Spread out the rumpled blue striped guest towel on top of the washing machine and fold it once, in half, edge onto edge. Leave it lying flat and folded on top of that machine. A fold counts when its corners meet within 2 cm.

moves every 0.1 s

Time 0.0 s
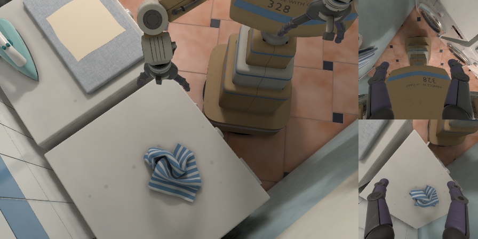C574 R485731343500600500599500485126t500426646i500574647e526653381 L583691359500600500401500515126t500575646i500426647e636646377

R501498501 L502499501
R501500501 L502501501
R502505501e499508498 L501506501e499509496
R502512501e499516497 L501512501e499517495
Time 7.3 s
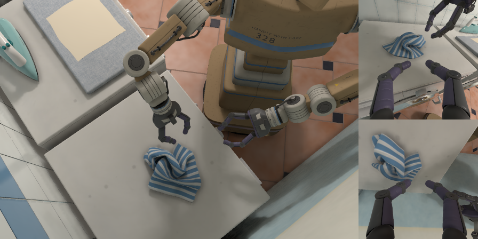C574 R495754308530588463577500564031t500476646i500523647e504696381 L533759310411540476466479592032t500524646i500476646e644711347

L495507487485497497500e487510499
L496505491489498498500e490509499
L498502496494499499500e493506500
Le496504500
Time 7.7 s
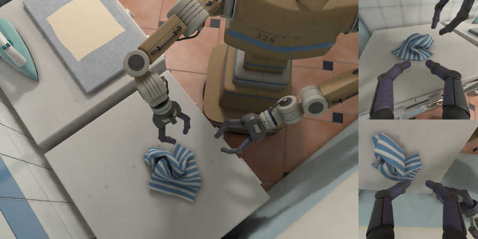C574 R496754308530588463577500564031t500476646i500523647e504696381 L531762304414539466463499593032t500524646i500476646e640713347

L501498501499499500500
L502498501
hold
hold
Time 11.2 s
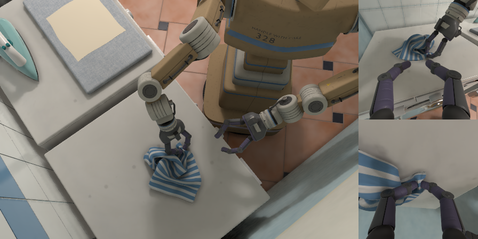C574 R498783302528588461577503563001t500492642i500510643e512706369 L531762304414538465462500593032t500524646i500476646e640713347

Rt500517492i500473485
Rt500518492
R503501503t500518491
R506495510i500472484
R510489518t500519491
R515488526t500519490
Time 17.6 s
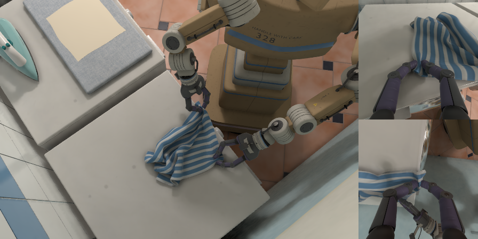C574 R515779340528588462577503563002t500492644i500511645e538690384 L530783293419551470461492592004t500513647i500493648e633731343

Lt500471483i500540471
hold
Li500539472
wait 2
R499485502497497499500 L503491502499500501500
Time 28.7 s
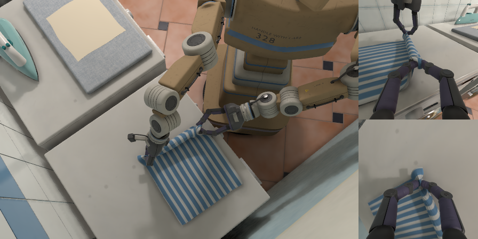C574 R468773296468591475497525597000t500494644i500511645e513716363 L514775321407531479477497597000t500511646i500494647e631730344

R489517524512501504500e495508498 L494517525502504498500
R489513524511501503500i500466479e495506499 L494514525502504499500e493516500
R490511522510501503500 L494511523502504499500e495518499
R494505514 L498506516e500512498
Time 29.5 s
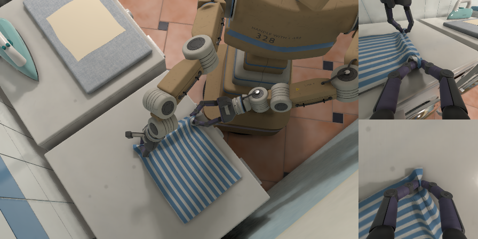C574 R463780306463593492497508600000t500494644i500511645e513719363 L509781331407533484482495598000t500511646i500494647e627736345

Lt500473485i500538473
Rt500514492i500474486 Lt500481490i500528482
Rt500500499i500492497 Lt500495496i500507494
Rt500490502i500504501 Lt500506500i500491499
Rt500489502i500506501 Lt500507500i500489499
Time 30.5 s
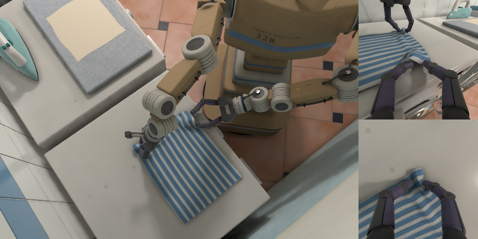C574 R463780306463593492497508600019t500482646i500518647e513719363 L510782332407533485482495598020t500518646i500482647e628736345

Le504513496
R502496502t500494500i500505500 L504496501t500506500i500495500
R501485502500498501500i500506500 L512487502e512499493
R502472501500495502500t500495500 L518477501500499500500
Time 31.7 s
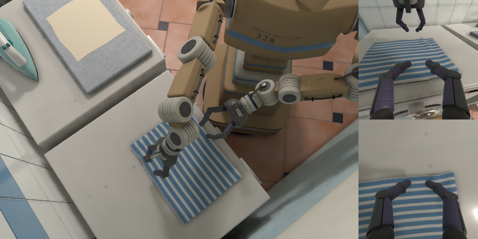C574 R475768285456586474453503588030t500476646i500523647e511721362 L519770316417532455452498588030t500524646i500477647e632730344

R515499478499487505500 L502495481498488500500
R511498485499490504500 L502496487499491499500e491508503
R507499493 L502498494e494506501
R503498499499498501500 L502499499500498500500e497502501
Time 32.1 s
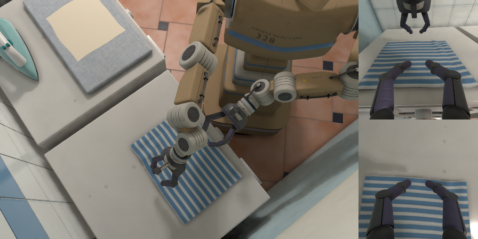C574 R479768277456584467440500580030t500476646i500523647e512725361 L520769309424532444441500581030t500524646i500477647e629731345

Le498502500
L501498501
hold
hold
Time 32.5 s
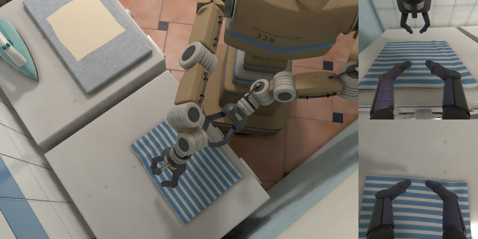C574 R479768277456583467440500580030t500476646i500523647e512725361 L520769309424532444440500580030t500524646i500477647e629731345

hold
R502499504
R503499505
hold
hold
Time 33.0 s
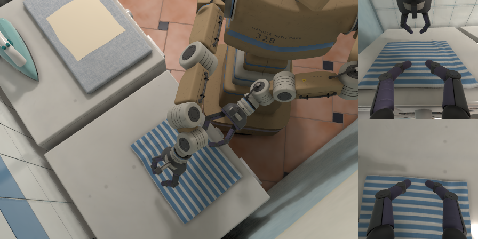C574 R479768277456583467440500580030t500476646i500523647e512725361 L520769309424532444440500580030t500524646i500477647e629731345

hold
R502509503 L503510500
R503519503501499499500e502508497 L505520500500499499500
R504522503e502510497 L505523499
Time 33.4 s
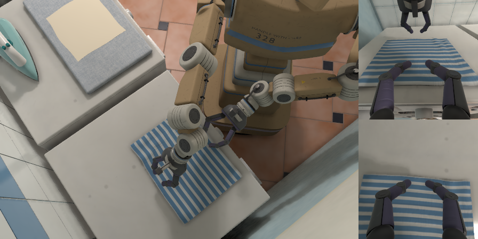C574 R480772277457584467440500580030t500476646i500523647e512726360 L521773309424533443440500580030t500524646i500477647e629733345

R503518503 L504519500
R502516503 L503516501
R502514503 L502513501
R502513504 L501513501
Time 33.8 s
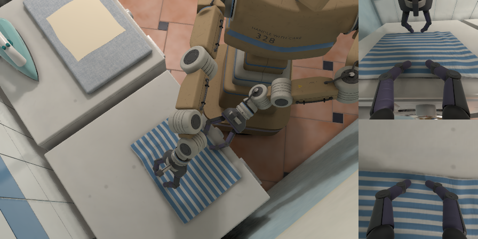C574 R480780277457584467439500580030t500476646i500523647e513729359 L521781309425533443440500580030t500524646i500477647e629737344

R502512504e504506498 L501511501
R501506504e504503498 L502507501
Re502503499
R501504503501500499500t500505500i500496500 Lt500495500i500505500
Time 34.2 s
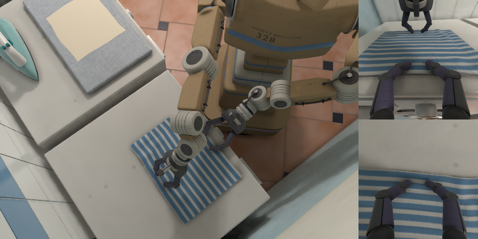C574 R480782277457584466439501580029t500476646i500522646e514730359 L521783309424532443440500580030t500524646i500478647e628739344

hold
Ri500496500 Lt500494500
Rt500505500i500496500 Lt500494500i500506500
Rt500505500i500496500 Lt500494500i500506500
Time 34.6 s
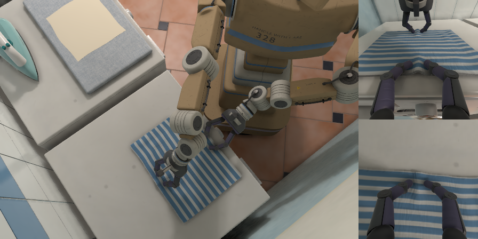C574 R480782277457584467439501580022t500480646i500519646e514730359 L521783309424532443440500580023t500519647i500480647e628739344

Rt500505500 Lt500494499i500506499
Rt500505500i500496501 Lt500493499i500507499
Rt500505500 Lt500493499i500507499
Rt500505500i500496500
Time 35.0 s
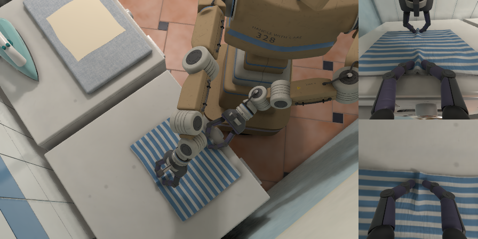C574 R481782277457584467439501580013t500486646i500516646e514730359 L522783309424532443440500580011t500513646i500486647e628739344

Rt500505500i500495500 Lt500494500i500506500
Rt500505500i500495500 Lt500495500i500506500
Rt500505500 Lt500494500i500506500
Rt500505500i500496500 Lt500498499i500507499
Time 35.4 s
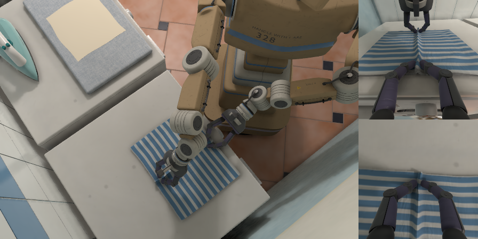C574 R481782277457584467439501580004t500491646i500512647e514730359 L522783309424532443440500580004t500509647i500489648e628739344

Rt500499500i500495500 Lt500493497i500509496
Ri500497500 Lt500483492i500524488
R500505503t500510495i500485493 Lt500474485i500535477
Rt500521490i500473485 Lt500471483i500539474
Rt500528484i500464476
hold
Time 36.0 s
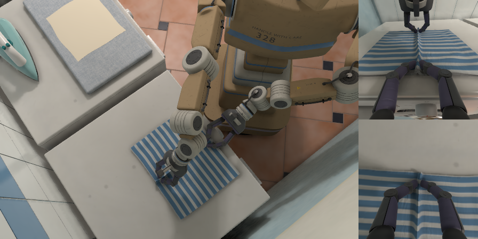C574 R480782277457584467440501580001t500493645i500510646e514730359 L521783309424532443440500580000t500508646i500491647e628739344

Rt500525485
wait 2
R501491503 L501491501
R501478502500500500500 L502477500
R503465499495501499500 L504465496499501499500
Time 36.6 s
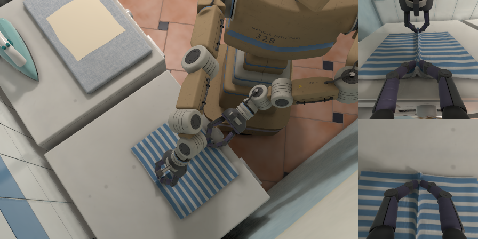C574 R480777277458584467440501580000t500493645i500510646e514728359 L521778308425533443440500580000t500508646i500491647e629737344

R508461497491502498500 L508460493497501498500
R511461493487503497500 L511460488495502497500
R511465491484503496500e501489503 L513464485494502497500
R511466489483504496500 L513465483493502497500
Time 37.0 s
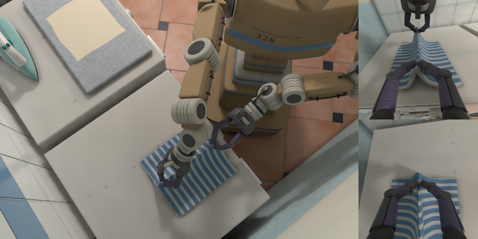C574 R484761272460578452444520580000t500493645i500510646e515721361 L526763303424532443442508581000t500508646i500491647e634727344

R512466488483504495500 L514465482493503497500
R515468485483504495500 L516467478494503497500
R517471482483504496500 L520469473494502497500
R520473477483504496500 L523472469493502497500
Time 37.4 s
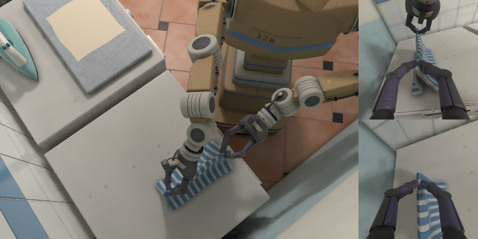C574 R489750265462570439450540577000t500493645i500510646e517717362 L532751294424531443445517582000t500508646i500491647e640719344

R520475476484503496500 L523475469493502498500e516489499
R518480479486503497500 L521478472495502498500e512491500
R513485485489502498500i500465477 L516483480496502499500e508494500
R507492493494501499500 L509491490e503500499
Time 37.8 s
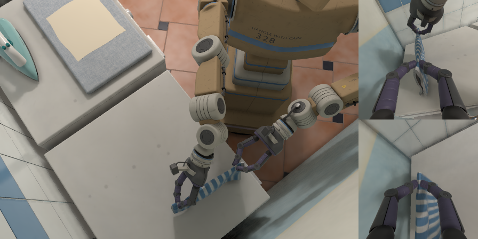C574 R496741255463559428456557569000t500493645i500510646e521718362 L540742282423529443449526582000t500508646i500491647e646715344

L503495497499500500500e500502499
R501499503 L501499501
hold
hold
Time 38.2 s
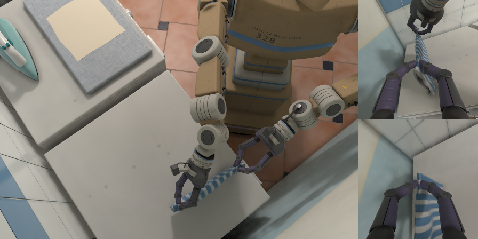C574 R497741255463558428456558569000t500493645i500510646e521718362 L540742282423529443449526582000t500508646i500491647e647715344

hold
hold
hold
R501500505
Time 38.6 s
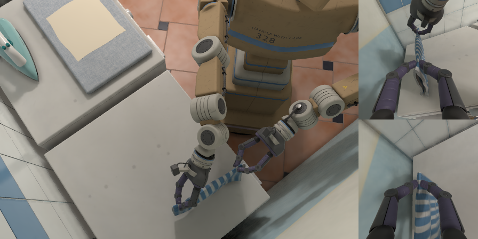C574 R497741255463558428456558569000t500493645i500510646e521718362 L541742282423529443449526582000t500508646i500491647e647715344

hold
R501500504
hold
hold
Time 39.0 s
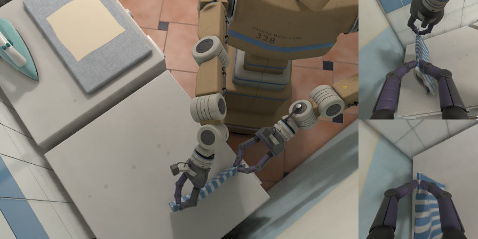C574 R497741255463558428456558569000t500493645i500510646e521718362 L540742282423529443449526582000t500508646i500491647e646715344

R501499504
hold
hold
hold
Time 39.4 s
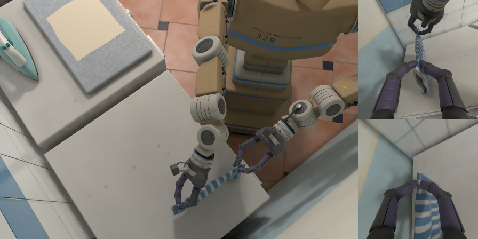C574 R496741255463558428456558569000t500493645i500510646e521718362 L540742282423529443449526582000t500508646i500491647e646715344

hold
hold
Le496497503
Le493491507
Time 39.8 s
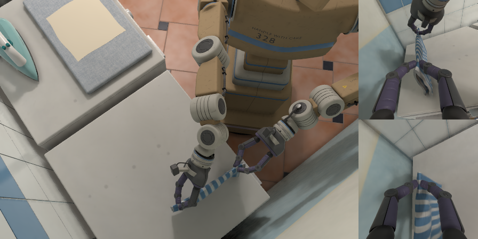C574 R497741255463558428456558569000t500493645i500510646e521718362 L541742282423529443448526582000t500508646i500491647e646714344

Le491488510
R500500506500500500500 L500500504e492491508
R494504516505499500500 L494504513499500500500e493498504
R487509526510498501500 L487509525498501501500e491502502
